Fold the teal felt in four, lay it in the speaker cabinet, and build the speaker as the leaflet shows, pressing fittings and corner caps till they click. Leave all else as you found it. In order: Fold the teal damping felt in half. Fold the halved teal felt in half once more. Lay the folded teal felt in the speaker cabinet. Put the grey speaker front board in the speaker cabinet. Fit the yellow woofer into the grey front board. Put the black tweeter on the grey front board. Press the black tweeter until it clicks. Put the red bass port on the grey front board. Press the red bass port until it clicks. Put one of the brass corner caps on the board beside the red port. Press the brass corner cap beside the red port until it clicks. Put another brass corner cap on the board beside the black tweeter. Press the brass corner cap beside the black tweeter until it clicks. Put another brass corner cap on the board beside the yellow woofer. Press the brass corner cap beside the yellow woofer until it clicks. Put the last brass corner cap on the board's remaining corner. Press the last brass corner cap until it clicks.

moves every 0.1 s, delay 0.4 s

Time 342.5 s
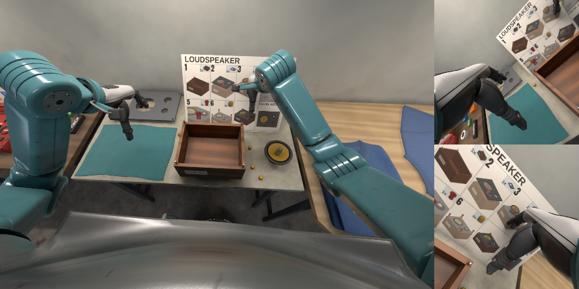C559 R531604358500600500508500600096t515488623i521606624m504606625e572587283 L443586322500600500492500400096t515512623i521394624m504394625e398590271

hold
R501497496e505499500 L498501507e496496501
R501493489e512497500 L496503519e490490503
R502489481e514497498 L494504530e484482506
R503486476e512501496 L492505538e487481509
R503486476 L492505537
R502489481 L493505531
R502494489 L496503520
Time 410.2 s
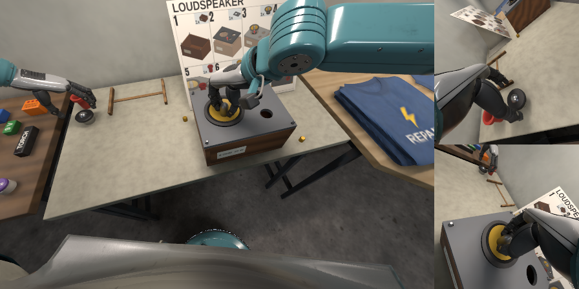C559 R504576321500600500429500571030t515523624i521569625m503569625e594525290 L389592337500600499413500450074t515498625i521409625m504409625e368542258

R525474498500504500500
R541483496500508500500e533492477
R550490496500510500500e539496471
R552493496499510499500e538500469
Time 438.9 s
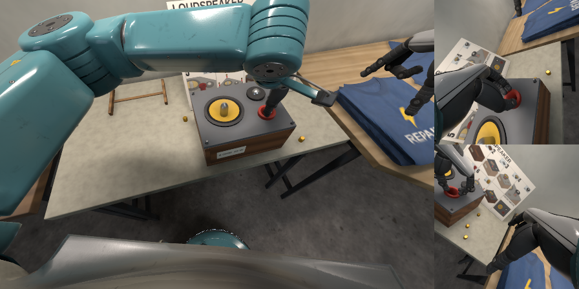C559 R587554315500600500473500596070t515489623i516604624m506544575e634529236 L533573320501600499450500413026t515474624i521432625m504433625e448535309

R492511501500481500500t500503498i500489500 L460487503500499500500t501487500m500506499
R492512502500482500500t500507499i500488500 L450491504500498500500e453497499
R492511502500481500500t500510500i500489500 L448493505t500497500m500504499e450496495
R492511501500481500500t500511500i500495500 L448494504500499501500
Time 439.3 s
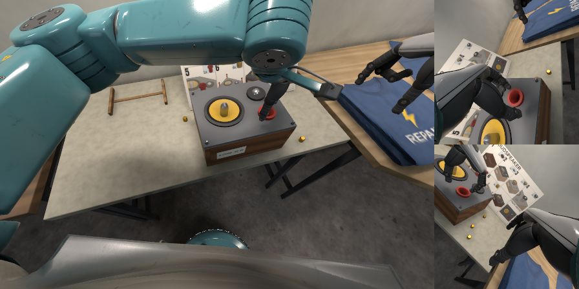C559 R584557315500600500456500590049t515503626i515590626m506544575e634530236 L531568319500600499450500413051t514491625i521428625m504422626e447532309

R491511501500481500500t500511500i500496500 L447494504499499501500
R492511501500481500500t500510500 L447495505499498500500
R492510502500481500500t500500499i500494500m500500499 L448494505
R492511502500482500500t500507499i501488498m500500497 L448494504500499501500
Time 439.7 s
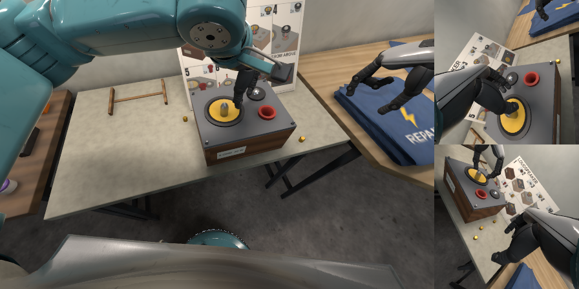C559 R581562316500600500430500572033t515511625i515574625m506544575e633531240 L509563321501600500452500412035t515478625i521428625m504428625e423531308

R492511501500482499500t500502500i500500499m499500500 L448494504500499501500
R492511501500481499500t501508499i501496499m500500499 L448494504499498501500
R492511501499481500500t500500501i499507501m500500502 L448494505e458499466
R492511502499481500500t500499500 L448494505500499500500
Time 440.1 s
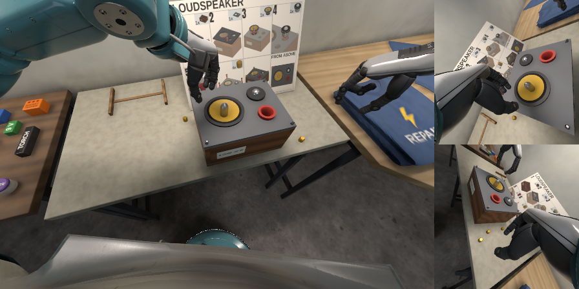C559 R577567316500600500413500549023t515519624i515570626m506544574e632532246 L487561323501600500453500411035t515478625i521428625m504428625e402533299

R492511501500481500500m500500501e493500517 L447494504500498500500
R493511501500481500500t500499500 L447494504
R494511501500481500500 L448494505
R494512501500481500500 L450495505500499500500
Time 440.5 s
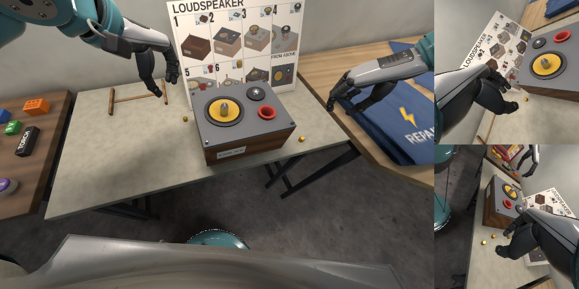C559 R574571317500600500403500524017t515524624i516568625m506543574e629534253 L464558325500600500455500411035t515478625i521428625m504428625e384533285

R494512501500482500500 L453495504500498500500
R494515501500485499500 L462495503
R494521501500488499500 L473497502
R496530501500493500500 L486499501
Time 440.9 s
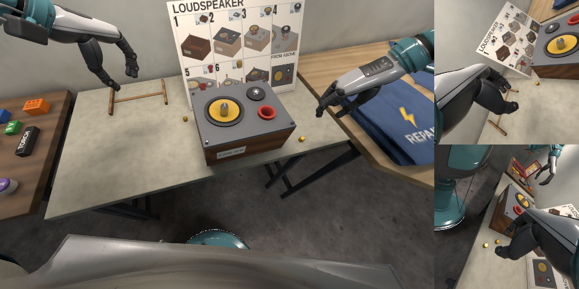C559 R571575317500600500400500499020t515522624i515571625m506543574e627534258 L445556326500600500456500410035t515478625i521428625m504428625e374534272

R497536501e498510503
R499534500
R500526500
R500514500
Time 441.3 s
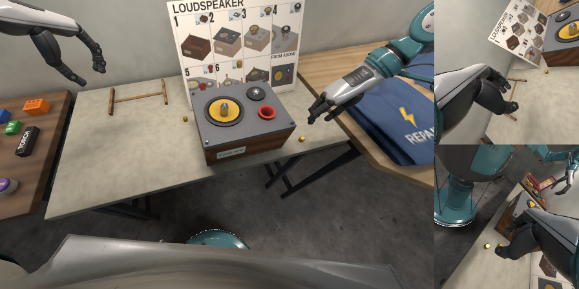C559 R568584318500600500403500474020t515522624i515571625m506543574e623538265 L428554328501600500458500409035t515478625i521428625m504428625e368534260

R500505500
L500500501
R500500500
L500500500
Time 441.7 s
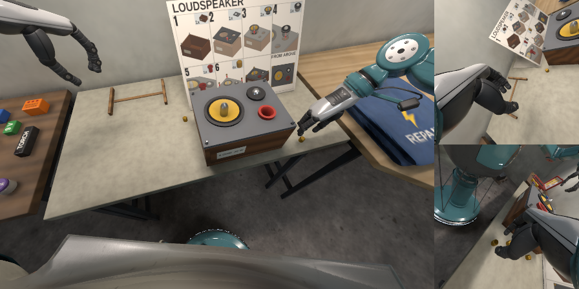C559 R568595318500600500403500474020t515522624i515571625m506543574e622541265 L427553328500600500458500409035t515478625i521428625m504428625e368534260

hold
R500501500t500503500i500497500
R499506499t500505500i500495500
R499511499t500505500i500495500
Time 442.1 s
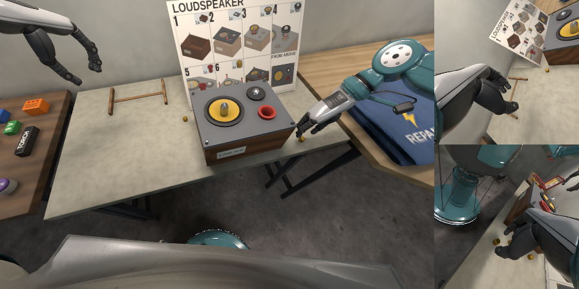C559 R568597318500600500403500474020t515522624i515571625m506543574e622542265 L427553328500600500458500409035t515478625i521428625m504428625e368534260

R499513499t500505500i500495500
R500511499t500504500i500495500
R500507499t500504500i500495500
Rt500504500i501495500
Rt500504500i501494500
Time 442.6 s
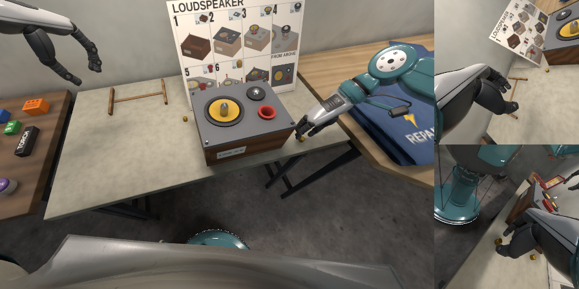C559 R567600317500600500403500474014t515527624i515567625m506543574e622543265 L427553328500600500458500409035t515478625i521428625m504428625e368534260

Rt500504500i501494500
Rt500502500i500498500
Rt500503499i500496499m500500499
Rt500507498i501493497m500500497
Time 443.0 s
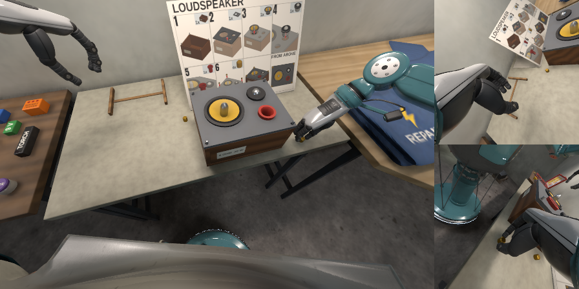C559 R567602317500600500403500474005t516532624i516561626m506543574e622544265 L427553328500600500458500409035t515478625i521428625m504428625e368534260

hold
Rt500509498i501492498m500500497
Rm500500497
Rm500500497
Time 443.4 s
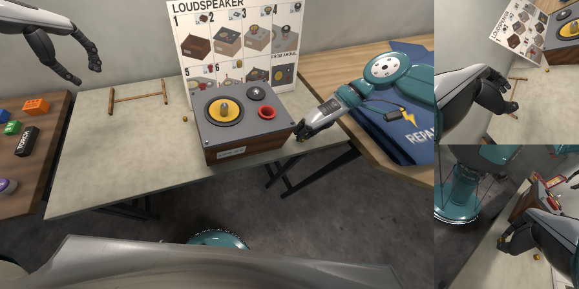C559 R567602317500600500403500474004t515532624i516559626m506544573e622544265 L427553328500600500458500409035t515478625i521428625m504428625e368534260

Rt501508498m500500497
R500498500
R500489500m500500497
R500478500
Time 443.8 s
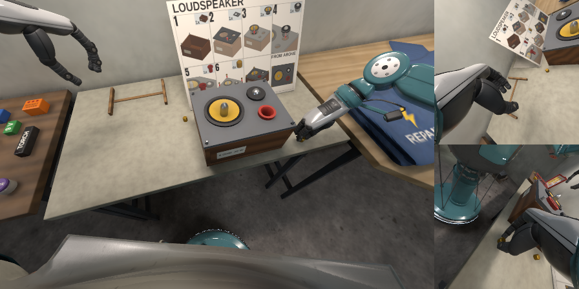C559 R567602317500600500403500474003t515533625i516559626m506544569e622544265 L427553328500600500458500409035t515478625i521428625m504428625e368534260

R499466500
R498457500m500501497e500482502
R493453498e499480503
R486454496e497482505
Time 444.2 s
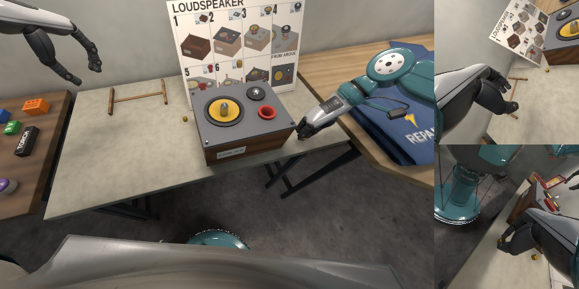C559 R567599317500600500403500474003t515533625i516559626m506544567e622543265 L427553328500600500458500409035t515478625i521428625m504428625e368534260

R475460493e495485507
R468465492
R465471491
R467477491
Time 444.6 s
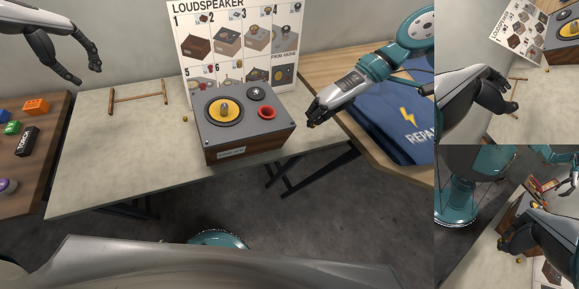C559 R564579316500600500403500474004t515533625i516559626m506545564e622535266 L427553328500600500458500409035t515478625i521428625m504428625e368534260

R477491494
R488505497
R496508499
hold
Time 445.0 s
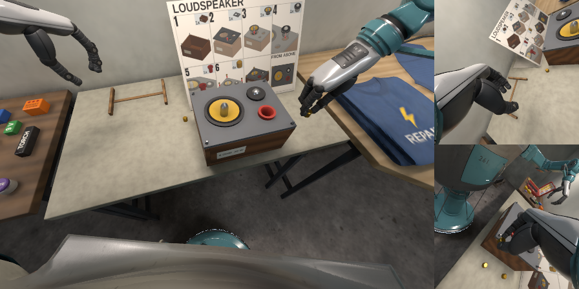C559 R552567313501600500403501474004t515533625i516559626m506545564e620531269 L427554328500600500458500409035t515478625i521428625m504428625e368534260

hold
hold
hold
R500506499
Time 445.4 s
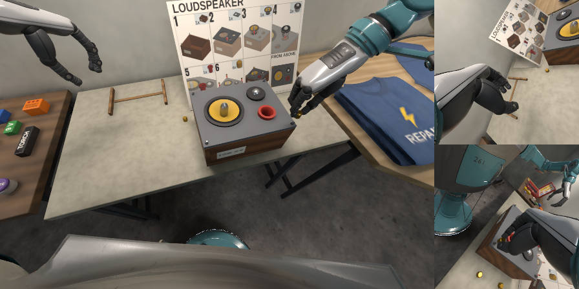C559 R547567312500600500403500474004t515533625i516559626m506545564e618531271 L427554328500600500458500409035t515478625i521428625m504428625e368534260

R499512499
R500512499
R500509500
R500507500e500499500
R500506500
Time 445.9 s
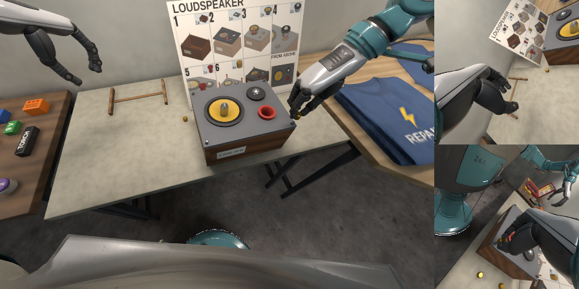C559 R547570312500600500403500474004t515533625i516559626m506545564e618532271 L427554328500600500458500409035t515478625i521428625m504428625e368534260

R500503500
hold
hold
Rt501504499i501496499
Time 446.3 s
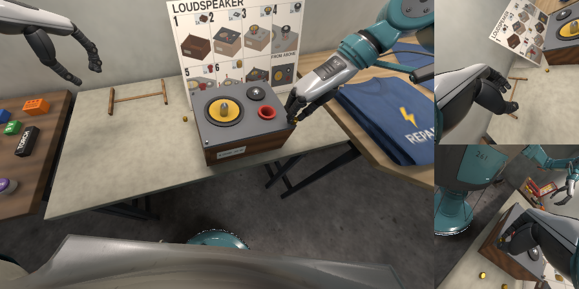C559 R547573311500600500403500474004t515533625i516559626m506545564e618532271 L427554328500600500458500409035t515478625i521428625m504428625e368534260

Rt500501500i500499500
Rt500499500i500501500
Rt500498500i500502500
Rt500498500i500502500
Rt500497500i499503500
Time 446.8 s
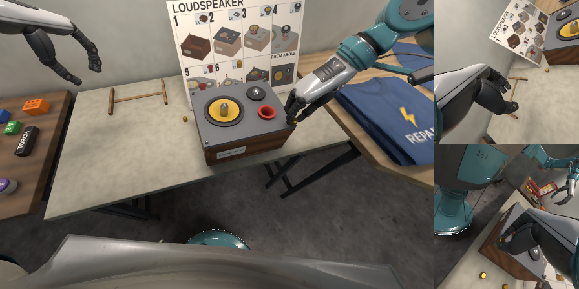C559 R547573311500600500403500474004t515533625i516559626m506545564e619532271 L427553328500600500458500409035t515478625i521428625m504428625e368534260

Rt500496499i499506499m500500502
Rt500498499i499504499m500497504
Rt500499500m500499507
Rm500500504
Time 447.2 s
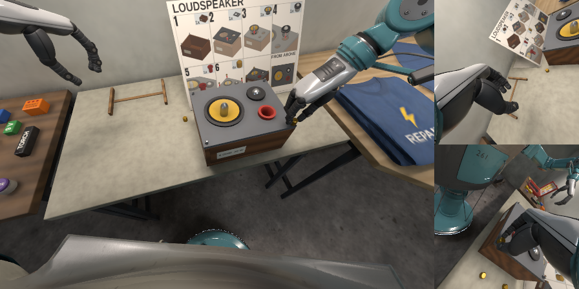C559 R547573311500600500403500474008t515530625i516561626m506545564e619532271 L427553328500600500458500409035t515478625i521428625m504428625e368534260

R501497500m500500503
R502490501m500500502
R502488502i500499500
Rm500500502
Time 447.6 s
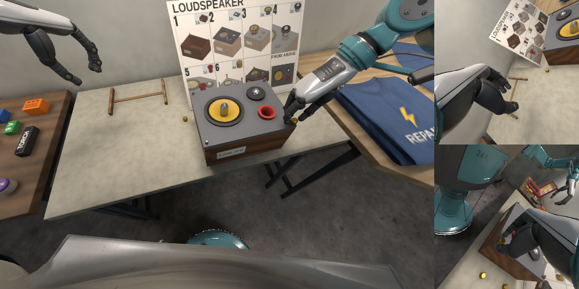C559 R547573311500600500403500474012t515528624i515566625m507543569e619532271 L427553328500600500458500409035t515478625i521428625m504428625e368534260

Rm500500502
Rm500500502
Rm500500502
Rt500506500i501495500m499501502
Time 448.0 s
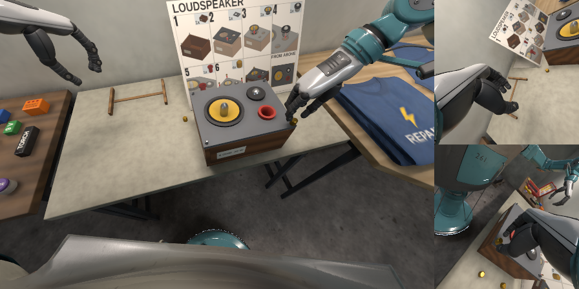C559 R548570312500600500403500474012t515528625i515566625m507543571e618531271 L427553328500600500458500409035t515478625i521428625m504428625e368534260

hold
Rt500506500i500494500
Rt500505500i500494500
Rt500505500i500495500
Rt500505500i501494500
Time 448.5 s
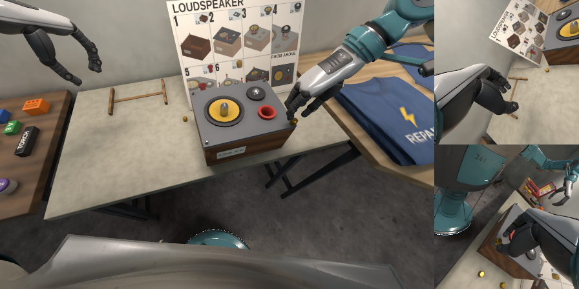C559 R548570312500600500403500474008t515530625i515563626m506543574e618531271 L427553328500600500458500409035t515478625i521428625m504428625e368534260

Rt500505500i501494500
R500503500t500506500i501494500
R500505500t500504499i501495499
R500507500t501511496i502489496m501500498
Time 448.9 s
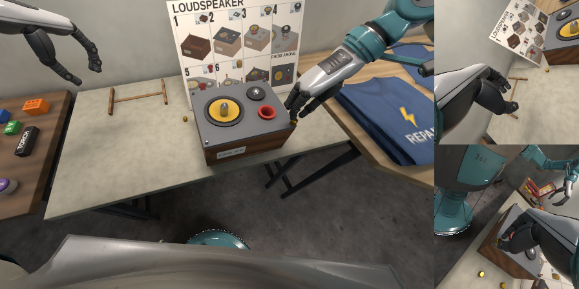C559 R548570312500600500403500474000t515536625i516557626m506544574e618531271 L427553328500600500458500409035t515478625i521428625m504428625e368534260

R501508500t502517493i503483493m501500497
R502509500t502521491i503479490
R502510501i503480491m500500497
R502511501m500500497
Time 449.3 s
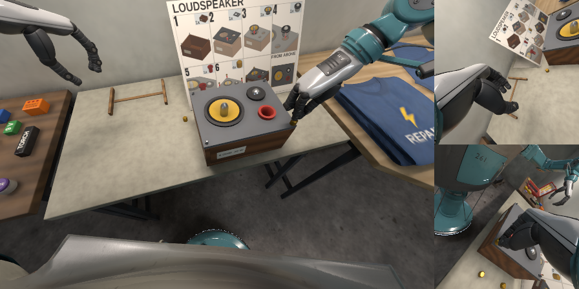C559 R548571312500600500403500474000t515541625i517553626m506544574e618532271 L427553328500600500458500409035t515478625i521428625m504428625e368534260

Rt502519492m500500497
Rm500500497
Rm500500497
Rm500500497
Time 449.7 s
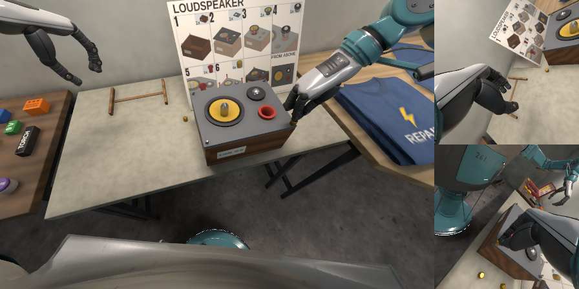C559 R547571312499600501403499474000t515542624i518551626m507544571e619532271 L427554328501600500458500409035t515478625i521428625m504428625e369534260

Rm500500497
R502512501m500500497
R502514501
R503515500m500501498
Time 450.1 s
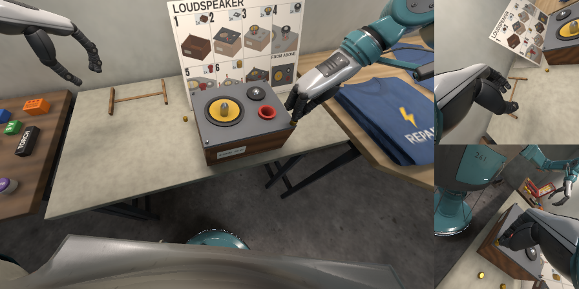C559 R547571312499600501403499474000t515542624i518551625m507544567e619532271 L427554328500600500458500409035t515478625i521428625m504428625e369534260

hold
hold
R503516501
hold
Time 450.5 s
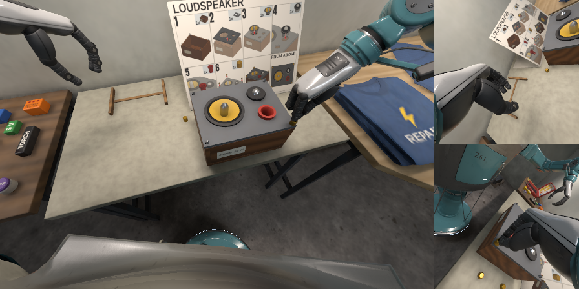C559 R547571312499600501403499474000t515542624i518550625m507544563e619532271 L427554328501600500458500409035t515478625i521428625m504428625e369534261

hold
hold
hold
R502501501
R503500501
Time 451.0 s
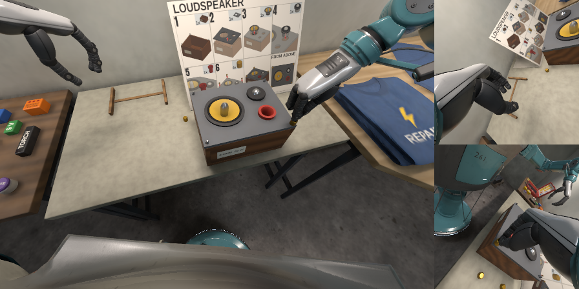C559 R547571312499600501403499474000t515542624i518550625m507545563e619532271 L427554328501600500458500409035t515478625i521428625m504428625e369534261

R504498503
R505496503
R503496503t503519492
hold
hold
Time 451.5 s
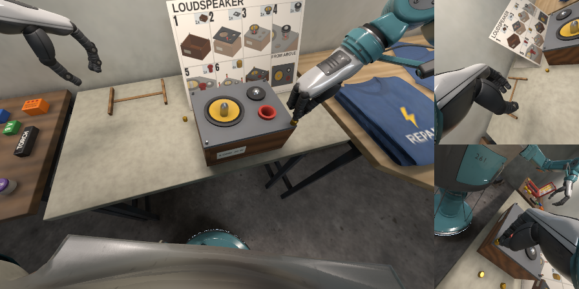C559 R548570312500600500403500474000t514542624i518551625m507545563e618532271 L427553328500600500458500409035t515478625i521428625m504428625e368534260

hold
R500497500t503518492i503481491
R500492500t502509495i501491495m500499503
R501486501t501491499i499509500m500499506
R502483502499501500500t501480500i499521501m500499510
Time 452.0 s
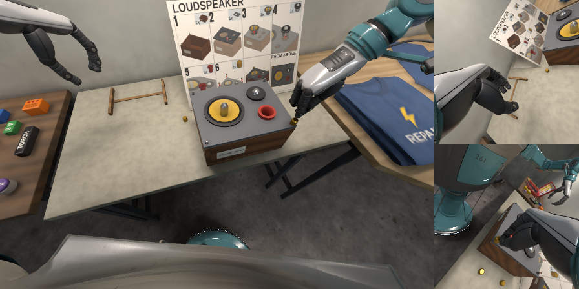C559 R549569313500600500403500474000t514542624i518551625m507545563e618532271 L427553328500600500458500409035t515478625i521428625m504428625e368534260

R503488504499507500500t500479501i498522501m500500509
R503496506500514500500
R505501506500518500500t500494500e508496489
R505504507500519500500i500501500
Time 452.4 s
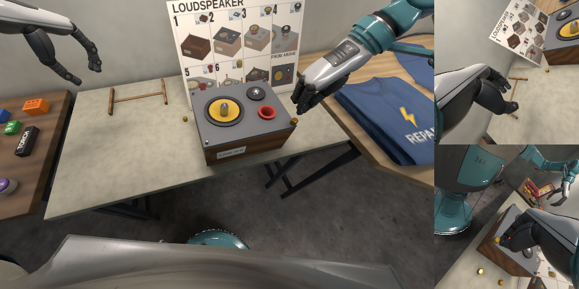C559 R549566313500600500403500474000t515541623i517552625m507544565e618530271 L427553328500600500458500409035t515478625i521428625m504428625e368534260

R506505508500519500500
R506505508500519500500i500499500
R506505508501519500500
R505505508501519500500t500501501i500499500
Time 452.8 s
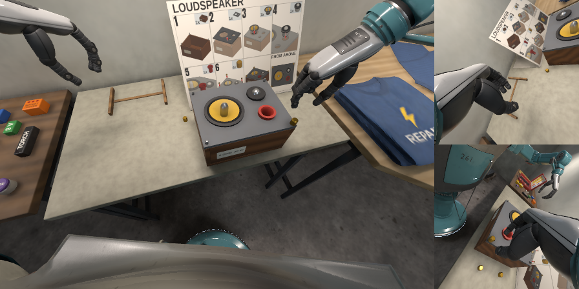C559 R551563315500600499400500494023t515521624i515574626m507544574e621528268 L427553328500600500458500409035t515478625i521428625m504428625e368534260

R505505507500519500500
R505505507500518500500i500499500
R505505506500518500500
R505506506500519500500e504496492
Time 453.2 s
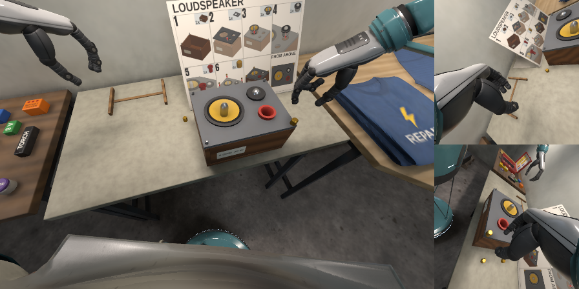C559 R553565319500600500402500519022t515521624i515573626m507544574e623529264 L427553328500600500458500409035t515478625i521428625m504428625e368534260

R504506506500519500500
R503507505501518500500
R504513506501515500500
R505519507500511500500
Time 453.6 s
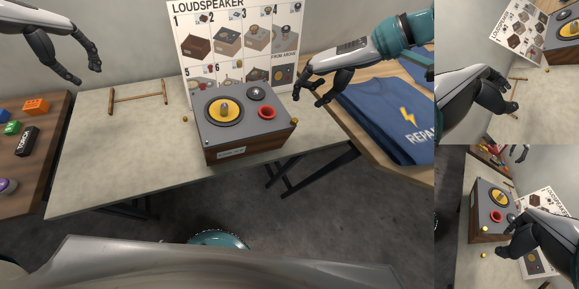C559 R555568322500600499413500548021t515522625i515572626m507544574e625528260 L427553328500600500458500409035t515478625i521428625m504428625e368534260

R504529505
R502537502500502500500
R501541500
R501540500
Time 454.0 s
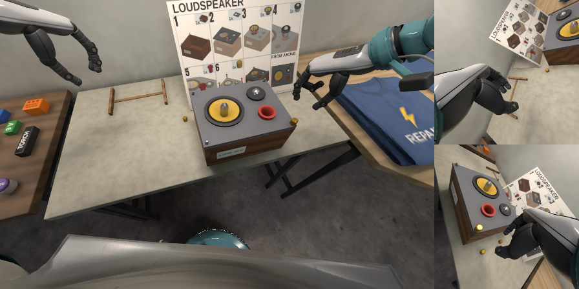C559 R557572325500600500427500568021t515522625i515572626m507544574e626529259 L427554328500600500458500409035t515478625i521428625m504428625e368534260

R500534500e499509502
R500526500
R500514500
hold
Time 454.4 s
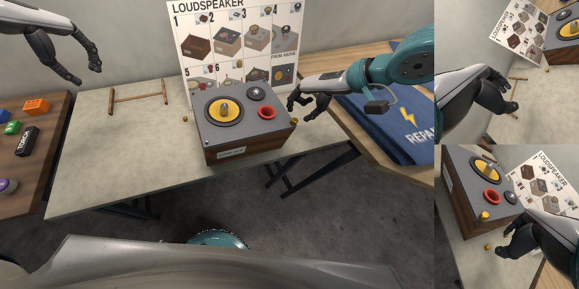C559 R558585325500600499429501571021t515522625i515572626m507544574e626534259 L427554328500600500458500409035t515478625i521428625m504428625e368534260

hold
hold
R500506500t500506500i500493500
R500512500
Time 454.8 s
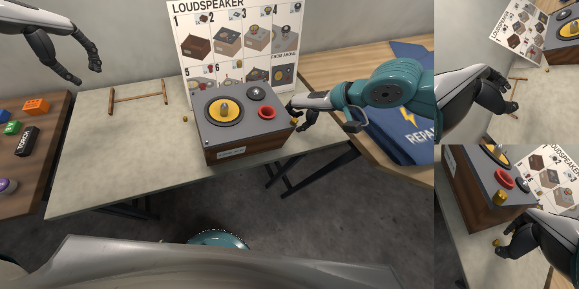C559 R558597325500600500429500571021t515522625i515572626m507544574e626537259 L427553328500600500458500409035t515478625i521428625m504428625e368534260

R500514500t500506500i500493500
R500512500t500505500i500493500
R500507500t500505500i500493500
R500503500t500505500i500493500
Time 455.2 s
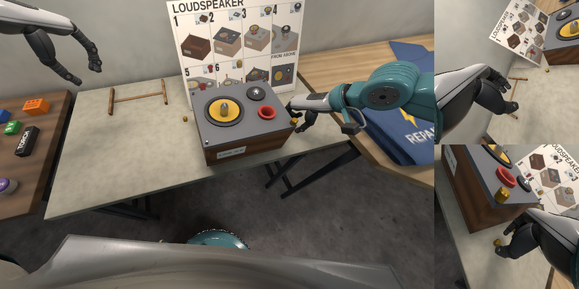C559 R558598325500600500429500571017t515524625i515569626m507544574e626537259 L427553328500600500458500409035t515478625i521428625m504428625e368534260

Rt500505500i501492500
Rt500502499i501496499
R500500500t500506498i501493497m500500499
Rt501508497i501491496m500500497
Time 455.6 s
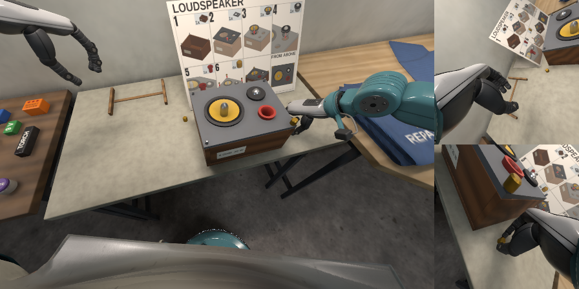C559 R558603325500600500429500571006t515531625i515560626m507544574e626539260 L427554328500600500458500409035t515478625i521428625m504428625e368534260

Ri501492497
Rt501510498i501491498m500500497
Rt501509498m500500497
Rm500500497
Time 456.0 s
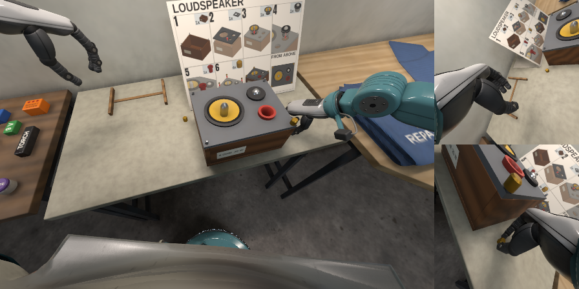C559 R558603325500600500429500571005t515531625i516558626m507544574e626539260 L427554328500600500458500409035t515478625i521428625m504428625e368534260

hold
Ri502491497m500500497
R500498500
R500489500
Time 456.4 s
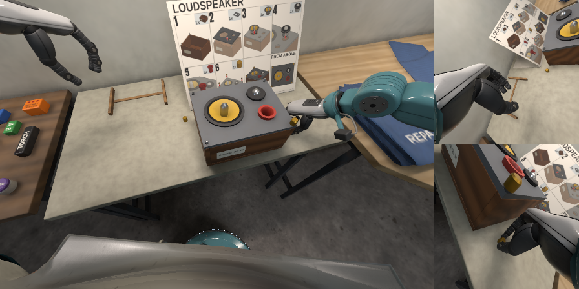C559 R558603325500600500429500571004t515532625i516558626m507544569e626539260 L427554328500600500458500409035t515478625i521428625m504428625e368534260

R500477500i501491497m500500497
R499464501
R498456502e500482500
R493454508
R487456516
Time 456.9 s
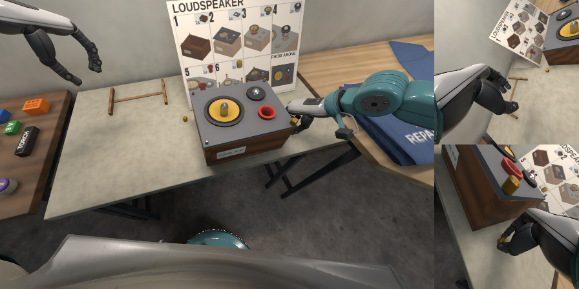C559 R558599325500600500429500571004t515532625i516558626m507544566e626538259 L427554328500600500458500409035t515478625i521428625m504428625e368534260

R480465526
R475473533
R471478536
R470481537e467487534
